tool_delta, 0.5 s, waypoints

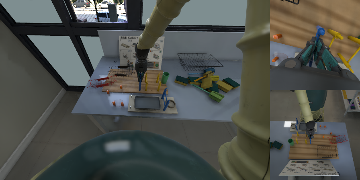R 42 476 528, 0 100 0, 100 0 -5, 5. Camera 574, 0 76 65, 100 0 0

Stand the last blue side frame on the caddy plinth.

R496498478500500500495
